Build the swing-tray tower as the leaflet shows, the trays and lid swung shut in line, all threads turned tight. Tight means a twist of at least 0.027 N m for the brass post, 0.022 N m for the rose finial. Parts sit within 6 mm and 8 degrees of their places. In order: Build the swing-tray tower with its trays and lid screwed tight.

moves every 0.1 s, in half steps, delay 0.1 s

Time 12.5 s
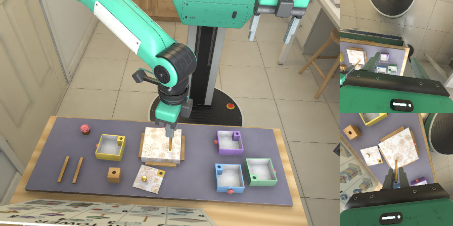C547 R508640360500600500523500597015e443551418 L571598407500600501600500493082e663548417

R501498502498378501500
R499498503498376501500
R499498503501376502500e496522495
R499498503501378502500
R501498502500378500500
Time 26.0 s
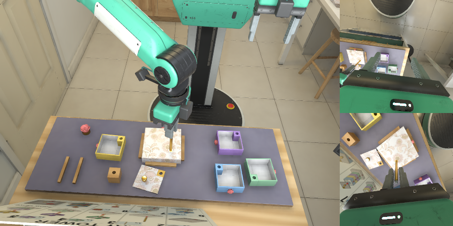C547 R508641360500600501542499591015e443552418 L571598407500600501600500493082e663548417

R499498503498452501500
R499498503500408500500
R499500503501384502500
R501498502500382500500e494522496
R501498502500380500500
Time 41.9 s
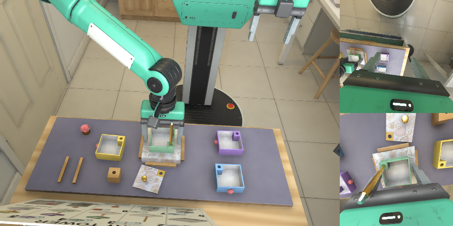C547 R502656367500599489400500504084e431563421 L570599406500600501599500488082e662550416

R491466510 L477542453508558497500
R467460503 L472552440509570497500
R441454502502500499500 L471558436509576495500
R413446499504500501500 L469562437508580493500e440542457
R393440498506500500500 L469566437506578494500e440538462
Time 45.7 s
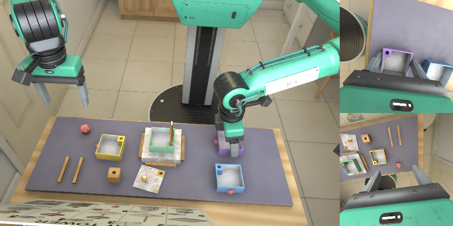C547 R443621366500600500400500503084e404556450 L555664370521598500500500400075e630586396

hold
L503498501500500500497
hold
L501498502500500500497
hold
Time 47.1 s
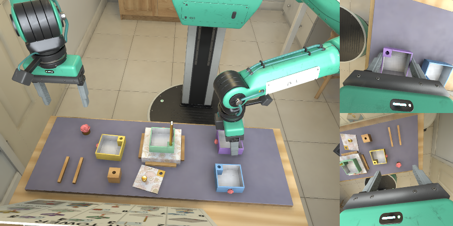C547 R443621366500600500400500503084e404556450 L555660369521598500500500400069e630585396

L491410503500510500500
L475392502499524498500e480440498
L463390503501536496500e465436497
R501498502 L445402500498550494500e450444496
L432420501498562494500e439458496
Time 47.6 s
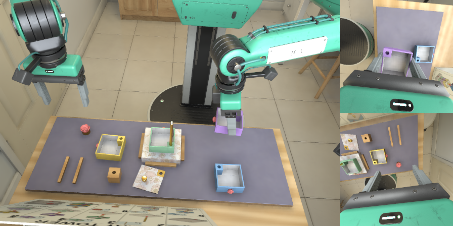C547 R443621366500600500400500503084e404556450 L547635369522597494475500403069e624570396

L423440499498570494500e433470496
L419454499498576494500e432472499
L415468498496578495500
L411476500494580496500
L409484500492580496500
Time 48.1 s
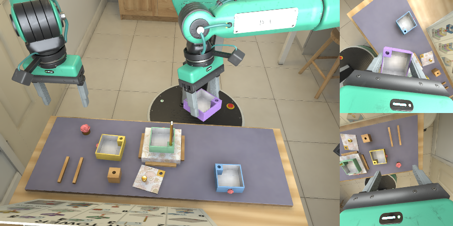C547 R443621366500600500400500503084e404556450 L527625369518596479424500435069e611564396

L409486500493580498500
L417490500493574498500e455500503
L428496500494564500500e461500503
L448504502494548500500
L469510502496530501500
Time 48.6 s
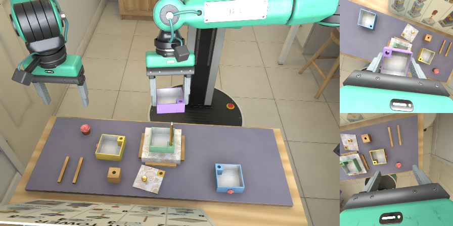C547 R443621366500600500400500503084e404556450 L504623369501594467400500497069e596563397

L485508501
hold
hold
hold
L504502492
L504506482
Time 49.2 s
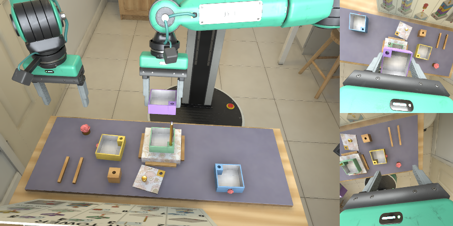C547 R443621366500600500400500503084e404556450 L502624368499594466400500503069e595565397

L503510478
L502508480498502501500
L502508489
L502508495
L502510499
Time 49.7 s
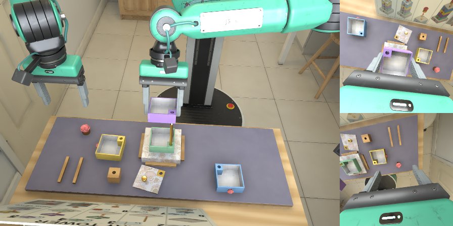C547 R443621366500600500400500503084e404556450 L502627364498594465400500504069e595567396

L501510502
L501508504504500501500
L503506501509500501500
L502508499517500500500
L502512499523500500500
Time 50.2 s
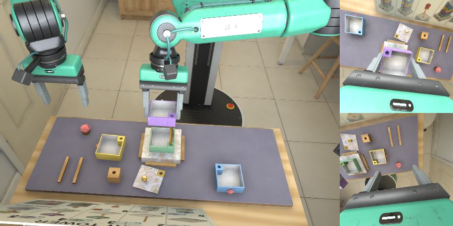C547 R443621366500600500400500503084e404556450 L502630363498595469400499504069e595569396

L503508501517500500500
L503502501
hold
hold
L501520502
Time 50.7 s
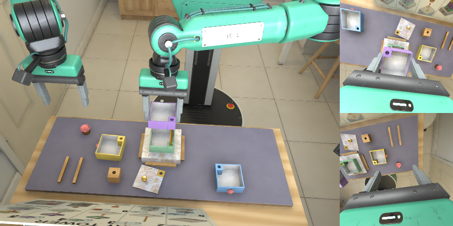C547 R443621366500600500400500503084e404556450 L502631363498598479400499503069e594572396

L501544502
L503558501e493528498
L503556501500500500500
L501554502
L501552502
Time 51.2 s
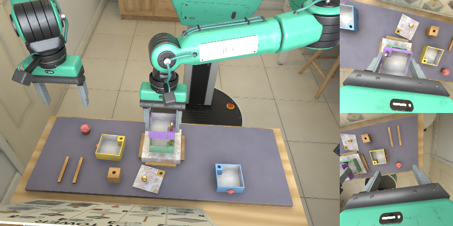C547 R443621366500600500400500503084e404556450 L502645363499598479400499503069e593579395

L503538501
L503520501
L503508503
L503502503500500500516
hold
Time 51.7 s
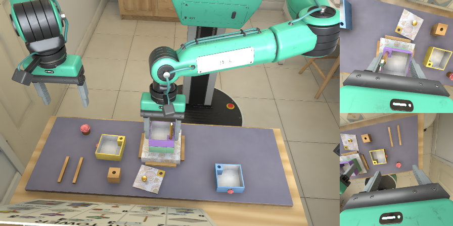C547 R443621366500600500400500503084e404556450 L502651363499598479400499503081e593582395

hold
L501498502
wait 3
L503484508
R503498501500498500497 L502470512
R507502502501490502500 L504464511500496500500
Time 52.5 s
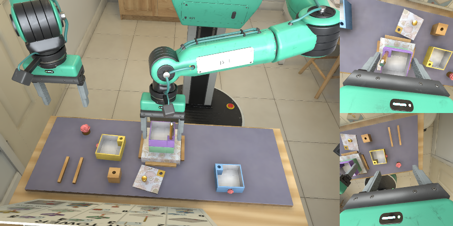C547 R443621366500600500400500503084e404556450 L502650364499598479400499503085e593582395

R515510501501480502500 L507468508500490500500
R525524500500462500500 L519476500503472501500e500484500
R533534497500444500500 L531484491504450501500
R542544498498430501500 L543492483505426502500
R547550496498422501500 L550496480505410502497
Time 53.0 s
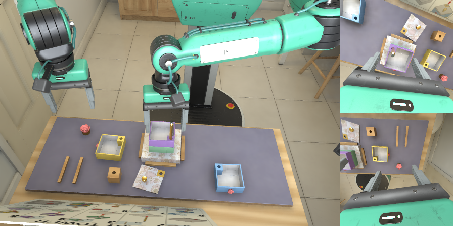C547 R447626365500600500403500477081e405558447 L506643364503598481401499483085e594577395

R550554497501416502500e521520465 L556500478506402504500e512508498
R552554497501416502500e523520464 L557502480506400504500e516508498
R550554497500416500500e523524464 L554504479506400504500e521512499
R548556498500418500500 L552506479504400505500e520514497
R544552497500426500500 L552506479502400506500e527514497
